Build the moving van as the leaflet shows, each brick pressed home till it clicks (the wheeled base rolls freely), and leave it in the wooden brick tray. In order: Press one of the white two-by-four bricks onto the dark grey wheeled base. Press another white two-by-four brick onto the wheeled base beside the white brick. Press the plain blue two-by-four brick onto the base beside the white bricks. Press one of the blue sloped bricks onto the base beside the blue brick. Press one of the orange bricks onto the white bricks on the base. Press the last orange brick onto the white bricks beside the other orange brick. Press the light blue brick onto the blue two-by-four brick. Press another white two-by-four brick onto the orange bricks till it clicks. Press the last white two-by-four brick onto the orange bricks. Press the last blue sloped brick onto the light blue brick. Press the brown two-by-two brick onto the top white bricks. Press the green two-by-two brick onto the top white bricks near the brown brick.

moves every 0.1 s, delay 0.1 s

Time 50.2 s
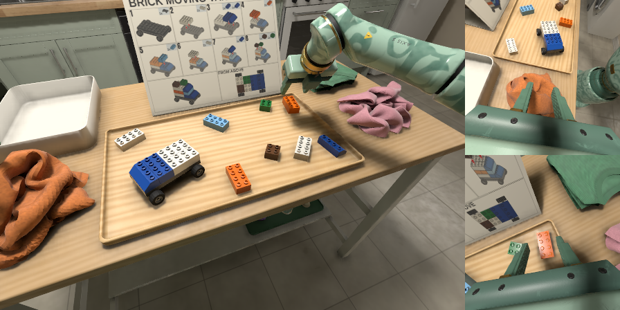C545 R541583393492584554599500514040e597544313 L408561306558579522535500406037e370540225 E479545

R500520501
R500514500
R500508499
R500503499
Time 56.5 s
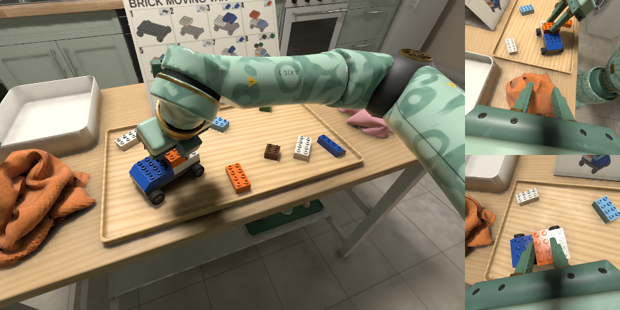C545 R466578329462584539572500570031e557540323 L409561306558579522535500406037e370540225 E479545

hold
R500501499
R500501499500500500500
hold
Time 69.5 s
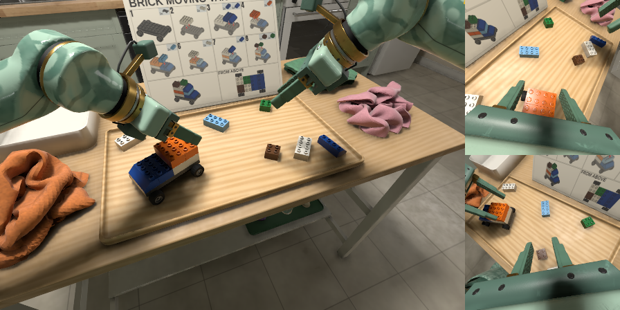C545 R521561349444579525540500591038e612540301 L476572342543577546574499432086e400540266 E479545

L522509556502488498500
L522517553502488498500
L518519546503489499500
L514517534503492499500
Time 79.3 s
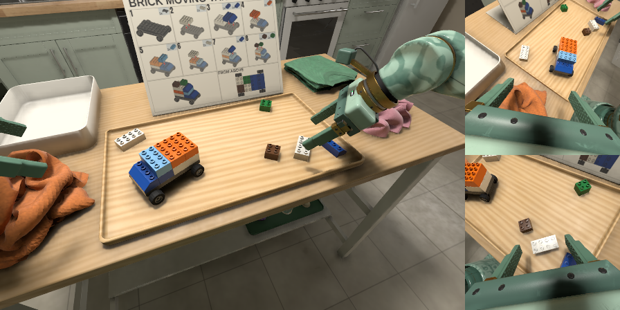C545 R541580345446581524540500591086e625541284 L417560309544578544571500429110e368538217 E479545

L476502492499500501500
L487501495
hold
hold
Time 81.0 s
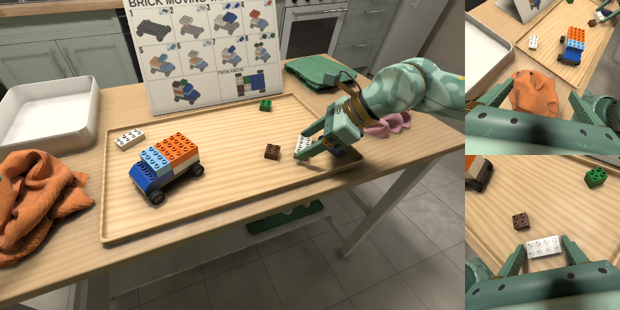C545 R539591346445581521535500594063e624543286 L408561306543579544571500429110e367538214 E479545

R500500499
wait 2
R499490499
R496480498500501500500
R488471496500504500500
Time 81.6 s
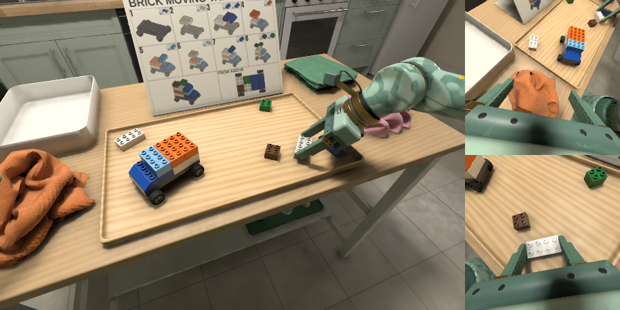C545 R539588346445581521535500594063e624543286 L408561306543579544571500429110e367538214 E479545

R478467493500506500500
R465466489500508500500e484497522
R455469485500509500500e477496530
R449475483501510500500 Le500496499
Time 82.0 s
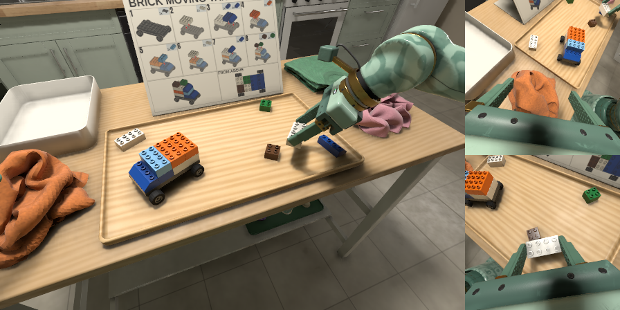C545 R528575343447581526544500590063e618542295 L408561306543579544571500429110e367538214 E479545

R446482482500510500500
R445487482500510500500
R444490482500510500500
R443493482500510501500
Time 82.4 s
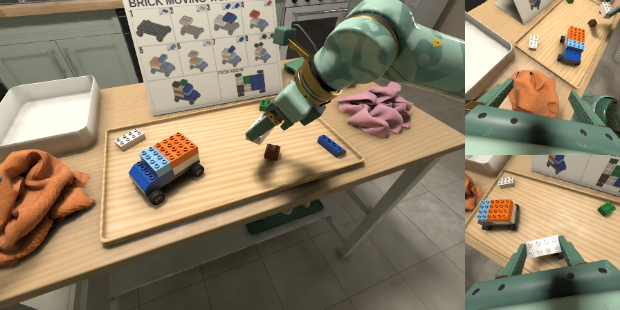C545 R505568335452581533556500583063e599540311 L408561306543579544571500429110e367537214 E479545

R444496482500510501500
R450499483500509500500
R456501485501507500500
R467501489501505501500
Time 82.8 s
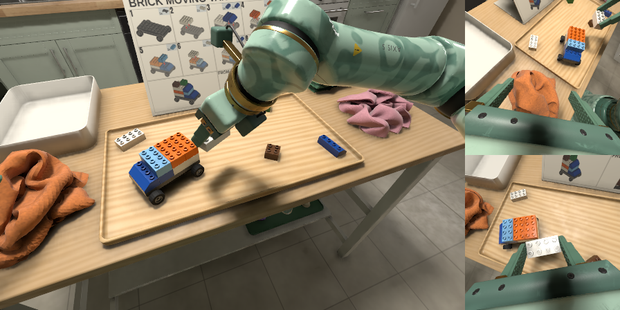C545 R483567328457581539567500574063e574537321 L408561306543579544571500429110e367537214 E479545

R477501492500504501500
R489500495
R496500498
hold
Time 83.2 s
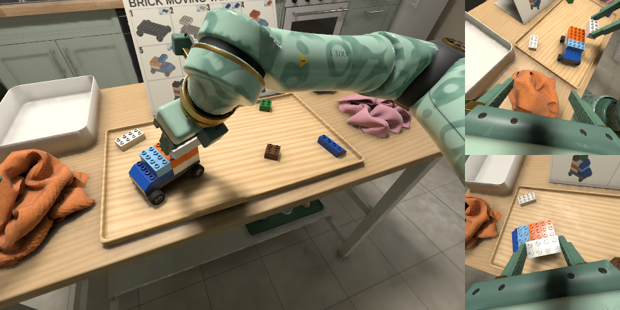C545 R475568325458581542571500571063e566536323 L408561306543579544571500429110e367537214 E479545

hold
hold
R497502503
R493505506500501500500
R491507508
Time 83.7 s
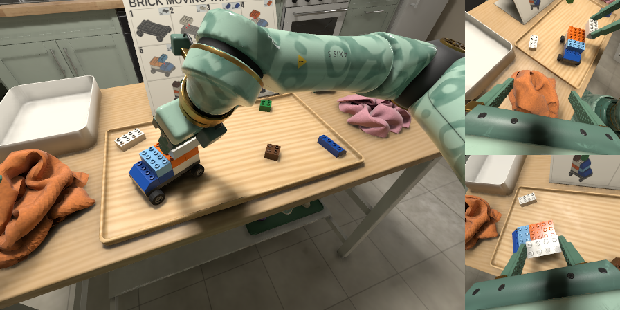C545 R474568326458581541571500571063e565537323 L408561306543579544571500429110e367537214 E479545

R491507508
R495506505
hold
R500501499
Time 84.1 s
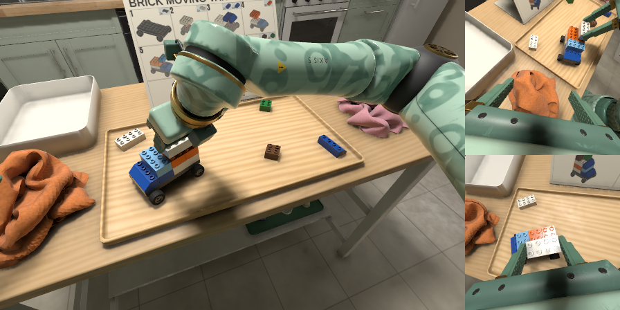C545 R471571329459581542571500570063e563539323 L408561306543579544571500429110e367537214 E479545

hold
hold
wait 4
R501500500
R501502499501501500500
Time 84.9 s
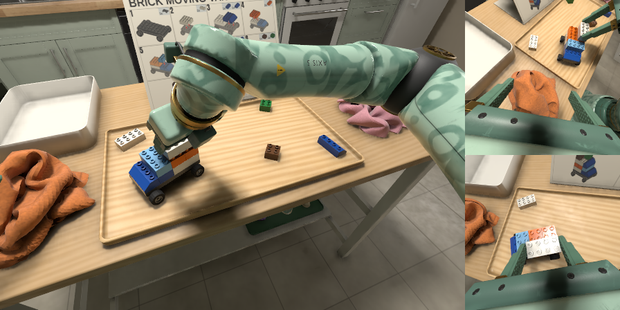C545 R471572329458581542571500570063e563539323 L408561306543579544571500429110e367537214 E479545

R501503499
hold
R500503500
R500504501
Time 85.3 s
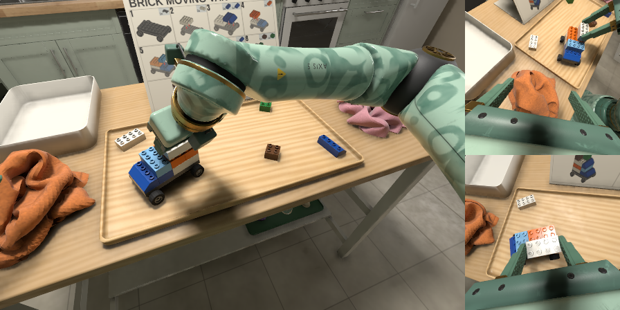C545 R471572329458580543572500570063e563539323 L408561306543579544571500429110e367537214 E479545

R501504500
R502505499500500499500
R501508499499500498500
R501512499
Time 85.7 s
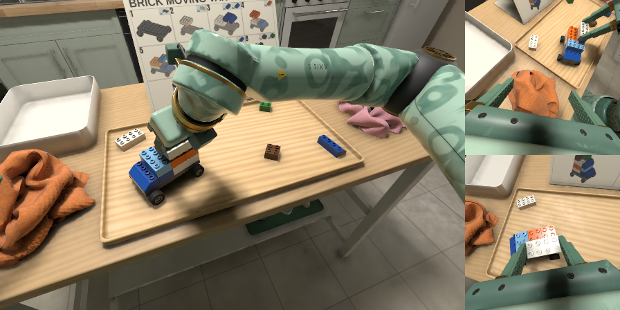C545 R471572329458580543572500570063e563539323 L408561306543579544571500429110e367537214 E479545

R501516500498500497500
R501519500
R501519500497500497500
R500514501
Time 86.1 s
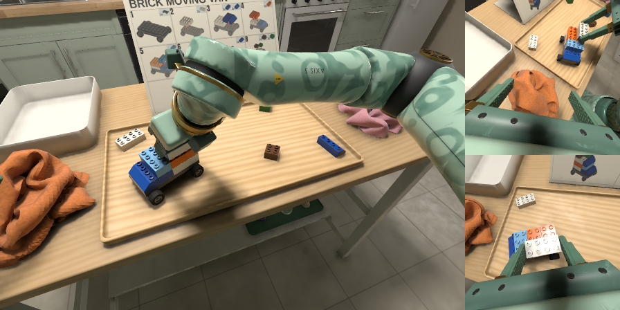C545 R471574329459581542572500570064e563540323 L408561306543579544571500429110e367537214 E479545

R501505500499500499500
R501500500500500500500
R501499500
hold
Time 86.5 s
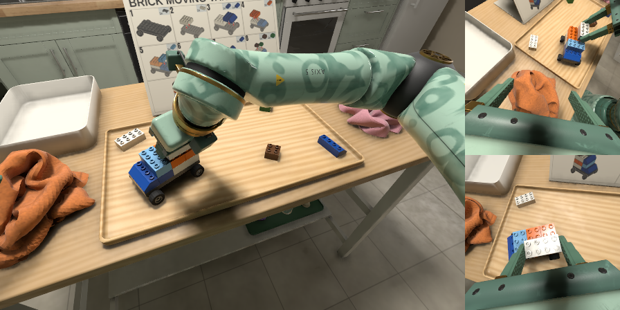C545 R471574329459581542572500570063e564540323 L408561306543579544571500429110e367537214 E479545

hold
hold
R500498500
hold
R500498499502500501500
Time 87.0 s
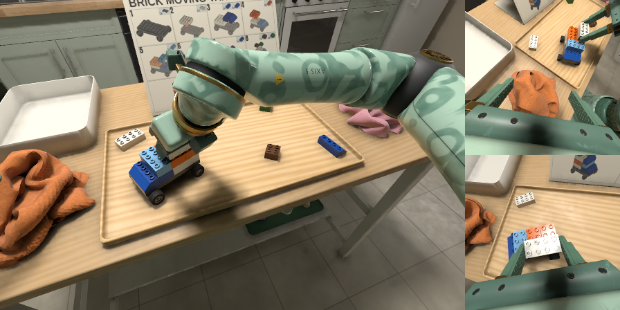C545 R471574329459581542572500570063e563540323 L408561306543579544571500429110e367537214 E479545

R500500498503500502500
R501500499502500502500
hold
hold
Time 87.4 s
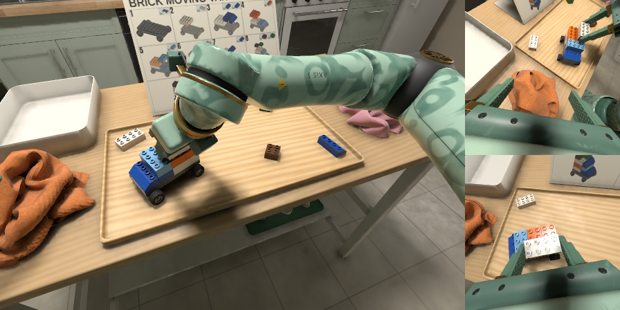C545 R471574329457579544572500570063e564540323 L408561306543579544571500429110e367537214 E479545

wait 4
R500501500
R500503500
hold
R500502500500500500510
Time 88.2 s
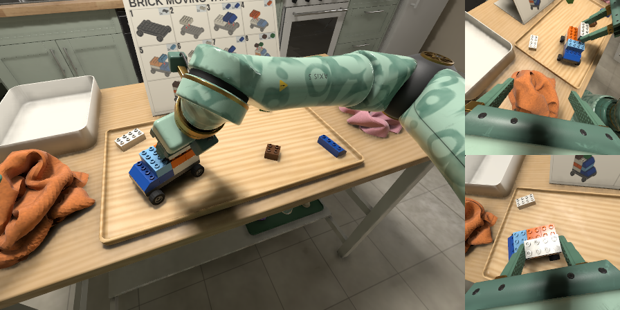C545 R471574329457579544572500570063e564541323 L408561306543579544571500429110e367537214 E479545

R500502500499500500507
hold
hold
R501498499
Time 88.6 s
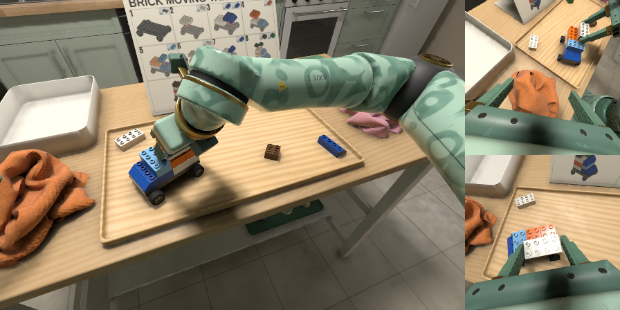C545 R471575329457579544572500570070e564541323 L408561306543579544571500429110e367537214 E479545

R500495499
R500491499
R500492499
hold
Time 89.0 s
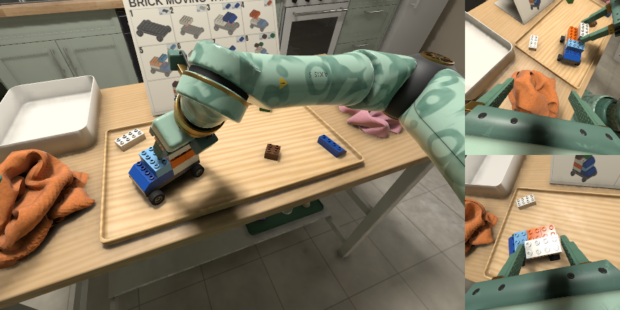C545 R471572329457579544572500570070e564540323 L408561306543579544571500429110e367537214 E479545

hold
hold
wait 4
R501500500500500500478
hold
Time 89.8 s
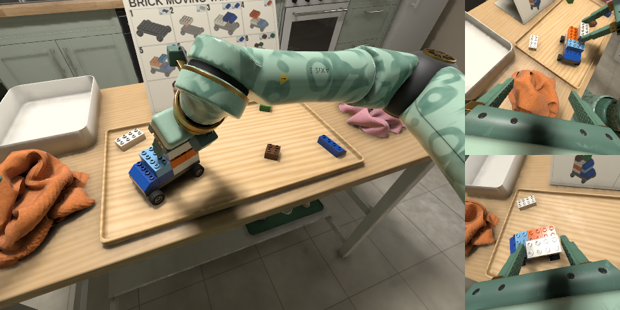C545 R471572329457579544572500570070e564540323 L408561306543579544571500429110e367537214 E479545

hold
hold
hold
hold
R500498499
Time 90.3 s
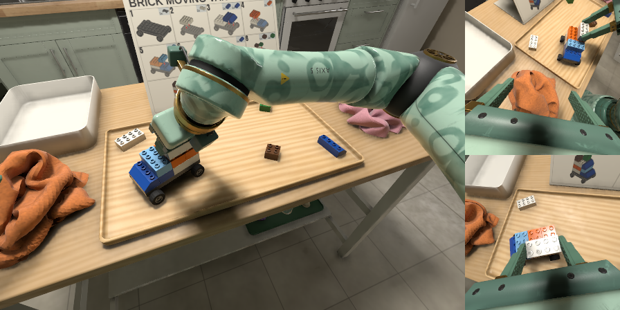C545 R471572329457579544572500570063e564540323 L408561306543579544571500429110e367537214 E479545

R500496499
hold
R500498499
hold
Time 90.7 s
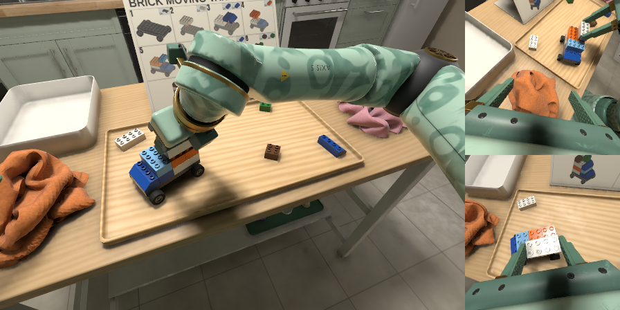C545 R471571329457579544572500570063e564539323 L408561306543579544571500429110e367537214 E479545

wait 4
R500501500
R501503500501499500500
R501504500
R501503500
R500503500
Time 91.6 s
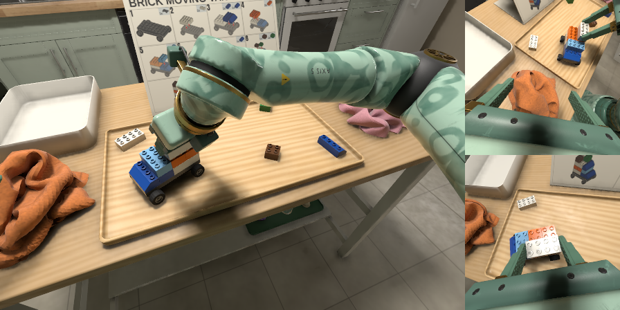C545 R471572329456578544571500571063e565540323 L408561306543579544571500429110e367537214 E479545

hold
R500504499
R501505499
R501508499499500498500
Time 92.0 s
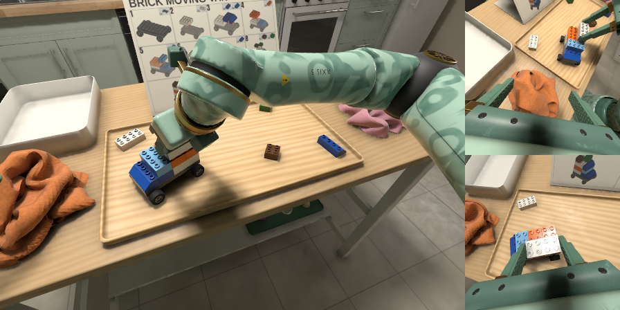C545 R471572329456578544571500571063e565540323 L408561306543579544571500429110e367537214 E479545

R501511500
R501515500498500497500
R501519501
R501519501497500497500
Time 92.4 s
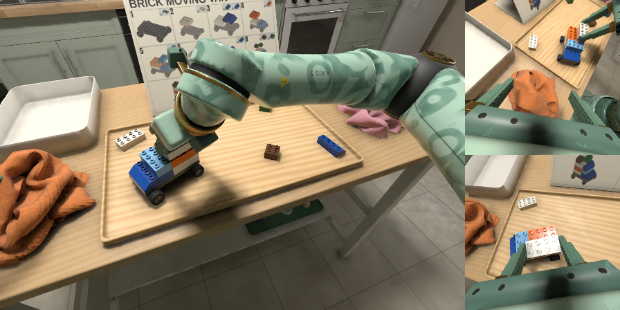C545 R471573329456578544571500571064e564541323 L408561306543579544571500429110e367537214 E479545

R500514501
R500506500499501499500
R500501500
R501500500500500500500
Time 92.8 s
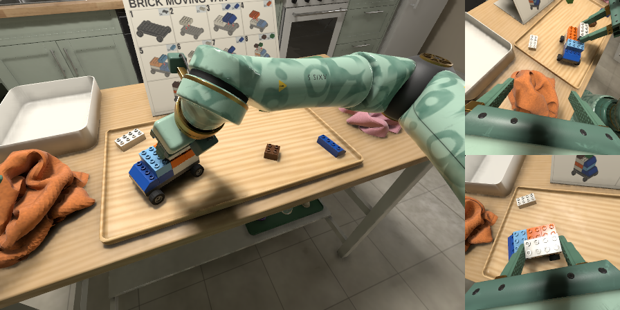C545 R471574329457579544571500570063e564541323 L408561306543579544571500429110e367537214 E479545

hold
R501499500500500500500
hold
hold
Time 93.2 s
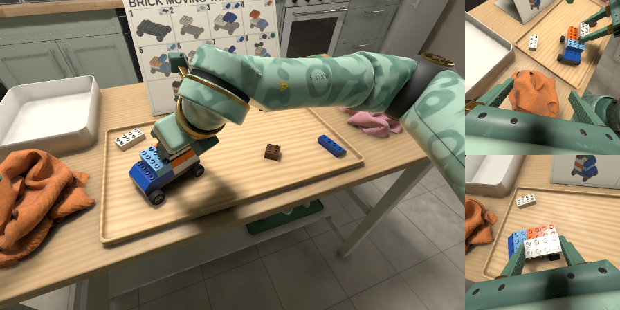C545 R471574329457579544571500570063e565541323 L408560306543579544571500429110e367537214 E479545

R500500499
R500500499500500500510
R500501499500500500507
hold
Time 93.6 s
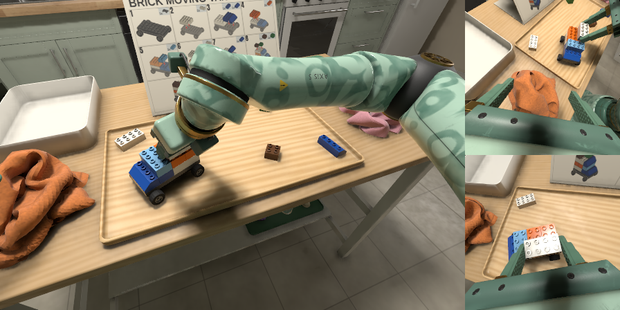C545 R471574329457579544571500570073e564541323 L408561306543579544571500429110e367537214 E479545

R501500499
R501498499
R501492499
R500486500
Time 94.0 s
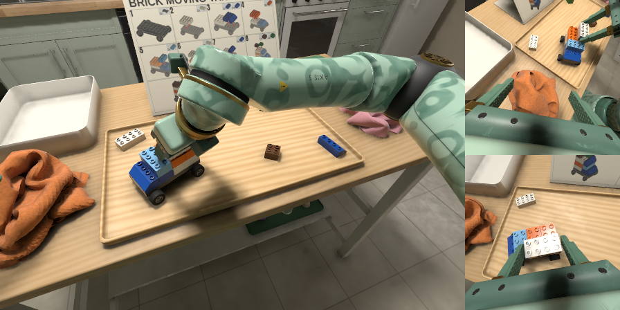C545 R471574329457579544571500570070e565540323 L408561306543579544571500429110e367537214 E479545

R500482500
R500483499500500500466
R499491500
R498499502
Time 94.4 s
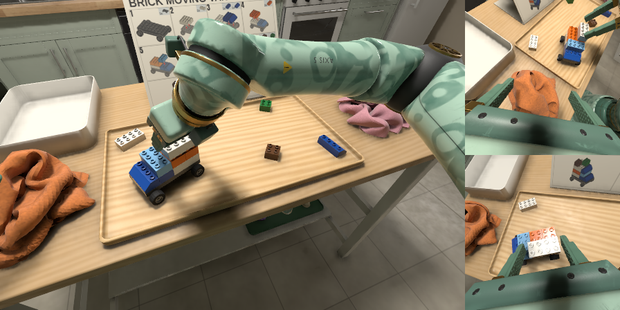C545 R471568329457579544571500570041e564537323 L408561306543579544571500429110e367537214 E479545

hold
hold
hold
hold
R500502500
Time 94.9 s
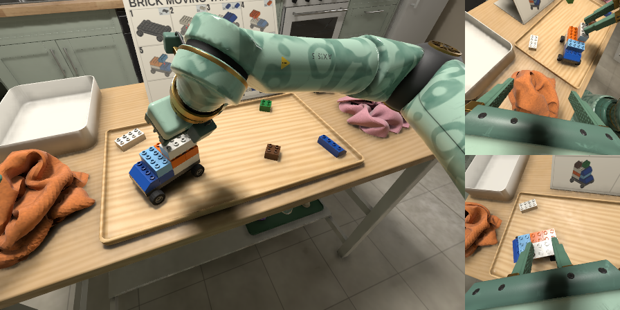C545 R470568329457579544571500570036e564537323 L408561306543579544571500429110e367537214 E479545

R500504500
R500505500
R500505500
R500508500
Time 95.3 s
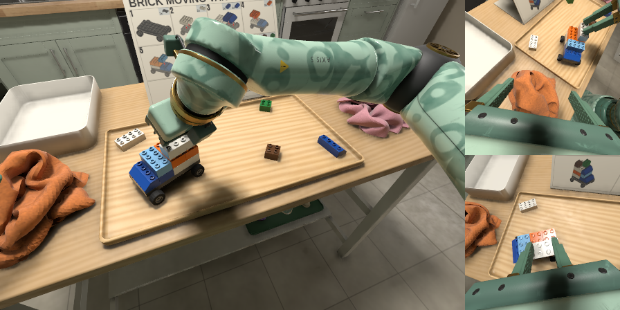C545 R470569330456579544571500570036e564538323 L408561306543579544571500429110e367537214 E479545

R501510500
R501512500
R501514500
R501516501
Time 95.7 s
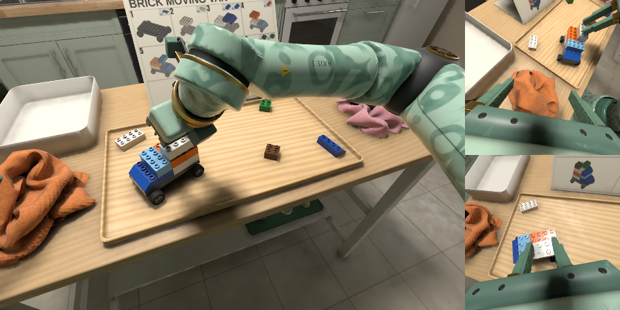C545 R470569330455577545571500570036e564539323 L408561306543579544571500429110e367537214 E479545

R501519501
R501521501
R500501502500500500500
hold
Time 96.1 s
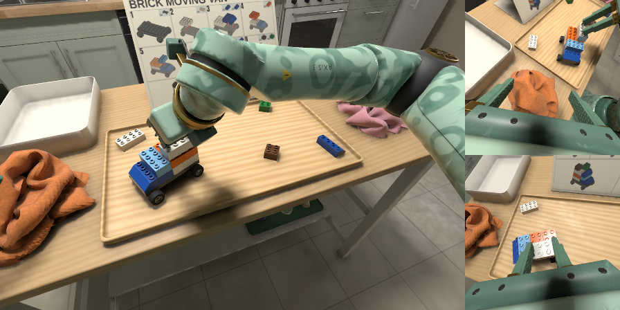C545 R470569330454576546571500571036e565540324 L408561306543579544571500429110e367537215 E479545

hold
R500501498499500499500
L500499499
hold
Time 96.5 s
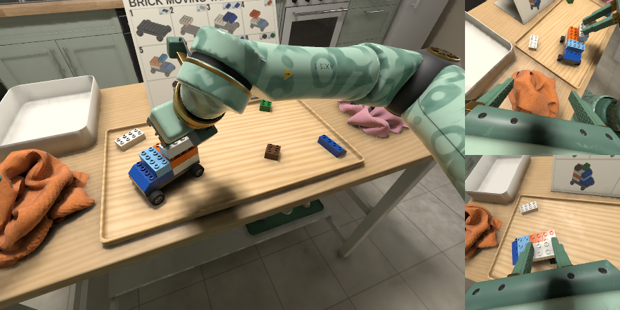C545 R470569330454576545571501571036e564539323 L408560306543579544571500429110e367537214 E479545

hold
R501499499
R502497498
R502494498
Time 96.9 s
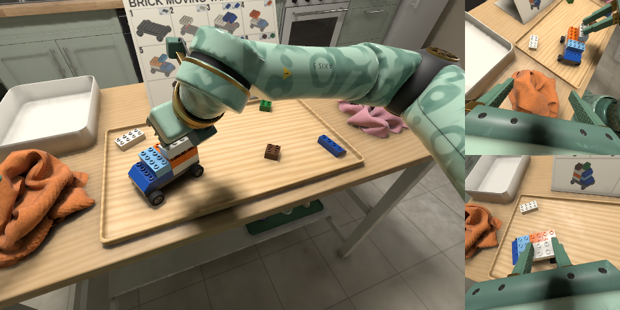C545 R470569330454577545571501571036e565539323 L408561306543579544571500429110e367537214 E479545

R502493498500500500540
hold
R501498499
hold
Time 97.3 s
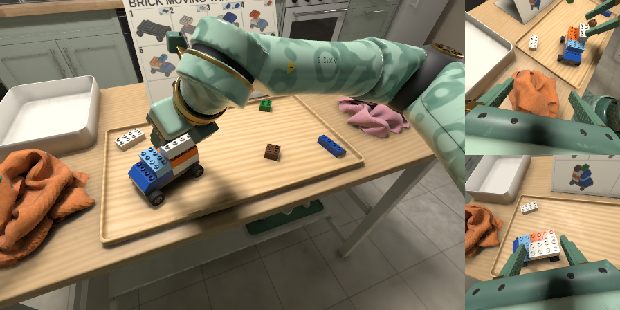C545 R471567329454577545571501570076e565538323 L408561306543579544571500429110e367537214 E479545

hold
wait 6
R501500498500500500460
R502500497
R502500497
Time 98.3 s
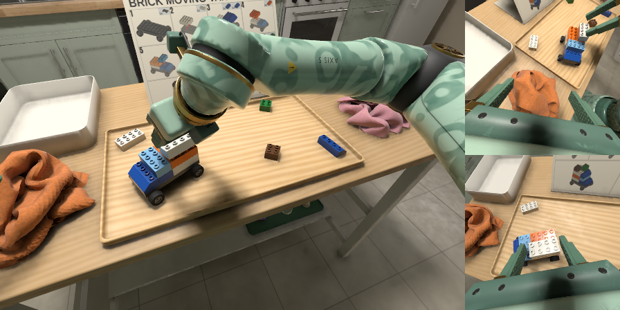C545 R471567329454577545571501571037e565538323 L408561306543579544571500429110e367537214 E479545

R501501499
R500503499
R500504499
R501504498
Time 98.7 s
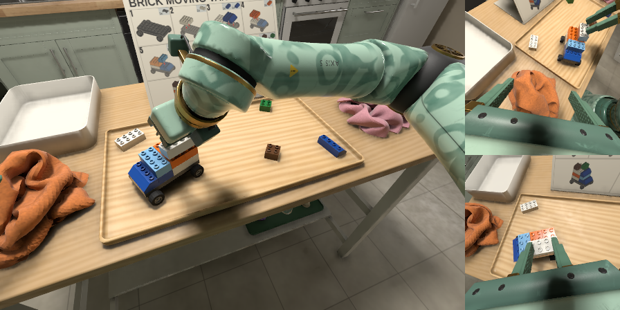C545 R471568328454577545571501570036e565538323 L408561306543579544571500429110e367537214 E479545

R502505498
R502507498
R502509498
R501511499
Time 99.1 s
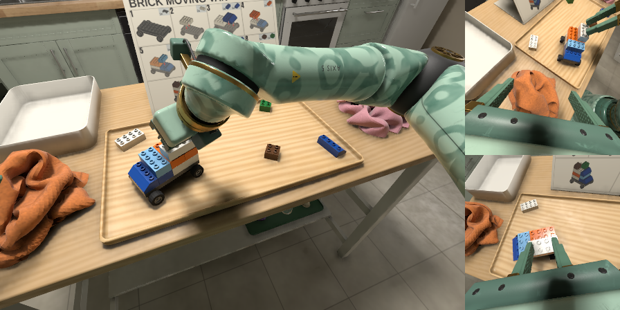C545 R472569328454576546571501571036e566539323 L408561306543579544571500429110e367537214 E479545

R500512500
R500514501
R501516501
hold
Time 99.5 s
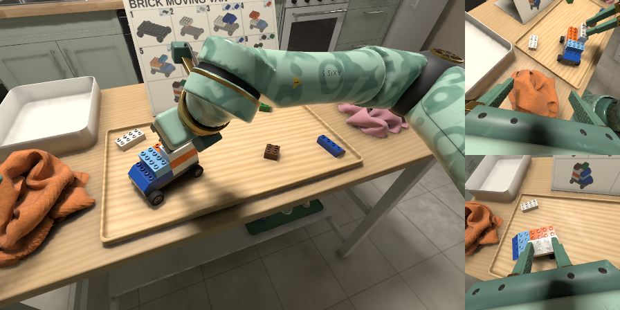C545 R472569328453575547571500571036e566540323 L408561306543579544571500429110e367537214 E479545

hold
hold
hold
R500510500
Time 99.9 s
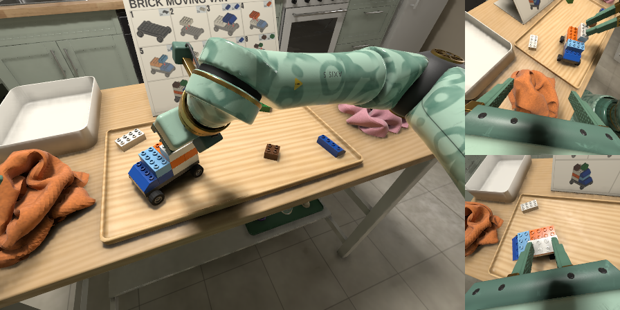C545 R472569328453574547571500571036e566540323 L408561306543579544571500429110e367537214 E479545

R500505500
R500499500
R500495501498500497500
R499494501492500492500
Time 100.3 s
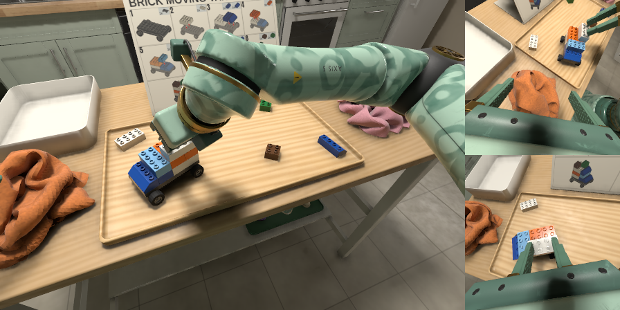C545 R472568327455577545571500571036e565538323 L408561306543579544571500429110e367537214 E479545

R500496499486500486500
R500499499484500484500
R500500499485500485500
R501500499486500487500
